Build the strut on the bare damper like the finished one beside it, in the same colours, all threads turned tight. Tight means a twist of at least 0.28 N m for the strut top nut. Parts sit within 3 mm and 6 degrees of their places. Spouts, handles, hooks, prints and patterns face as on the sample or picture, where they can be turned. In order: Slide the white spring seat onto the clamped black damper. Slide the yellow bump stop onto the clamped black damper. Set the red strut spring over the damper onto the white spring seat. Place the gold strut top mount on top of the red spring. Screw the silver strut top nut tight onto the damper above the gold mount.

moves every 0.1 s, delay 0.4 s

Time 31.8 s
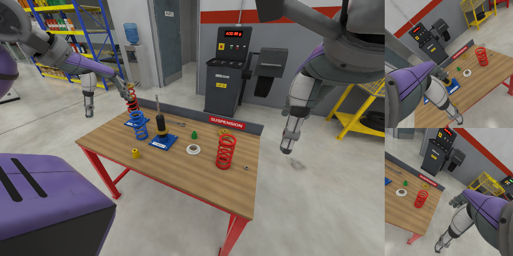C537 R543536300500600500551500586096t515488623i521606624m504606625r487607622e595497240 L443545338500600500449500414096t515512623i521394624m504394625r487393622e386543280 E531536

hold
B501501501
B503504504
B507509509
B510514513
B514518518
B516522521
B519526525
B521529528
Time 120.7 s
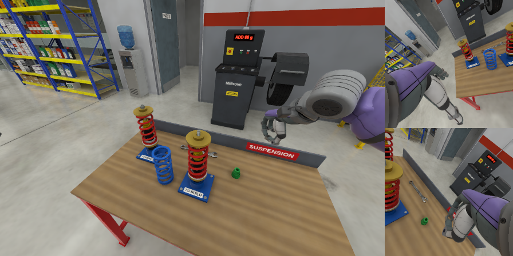C537 R557573340500600500491500600006t517531607i518561609m507545562r490543556e615538266 L394545292500600500501500400096t515512623i521394624m504394625r487393622e376543213 E500536

R451492510501485500500
R449495507501484500500
R452497504500485500500
R456500500500485501500
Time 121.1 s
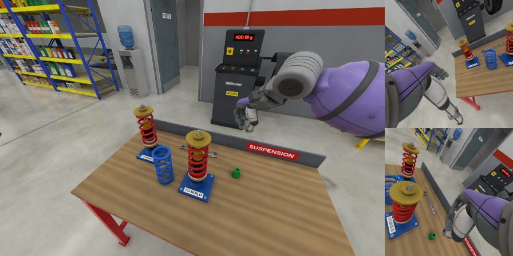C537 R537567347500600500471500596006t517531607i518561609m507545562r490543556e603536280 L394545292500600500501500400096t515512623i521394624m504394625r487393622e376543213 E500536

R464503497500487501500
R470506495500489500500
R479509495501492500500
R488511496500495500500
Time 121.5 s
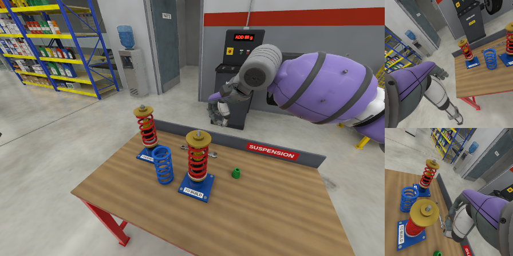C537 R516566348500600500450500587006t517531607i518561609m507545562r490543556e591535289 L394545292500600500501500400096t515512623i521394624m504394625r487393622e376543213 E500536

R495509498500497501500
R499504500
R501501500500500500500
R500500500
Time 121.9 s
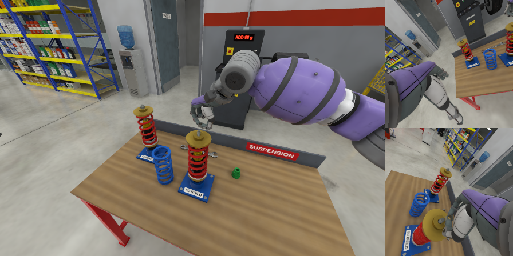C537 R507569346500600500440500580006t517531607i518561609m507545562r490543556e586537292 L394545292500600500501500400096t515512623i521394624m504394625r487393622e376543213 E500536

hold
hold
R501500500
hold
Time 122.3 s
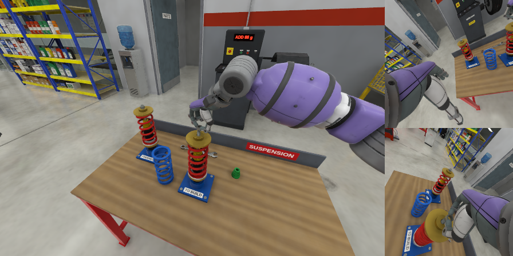C537 R506570346500600500439500579006t517531607i518561609m507545562r490543556e586538292 L394545292500600500501500400096t515512623i521394624m504394625r487393622e376543213 E500536

Ri502491495r500501500
R499501499
R499503499501500501500
R499505498
R500506499
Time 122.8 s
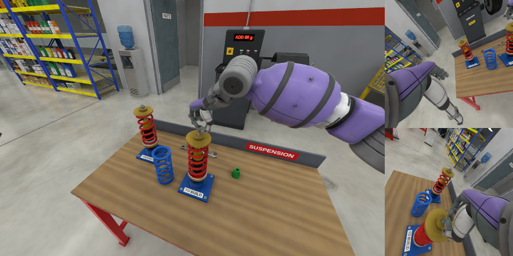C537 R506570346500600500439500579006t517531607i518561609m507545562r490543556e586538292 L394545292500600500501500400096t515512623i521394624m504394625r487393622e376543213 E500536

R500505500
R500505500
R500506500
R500506500
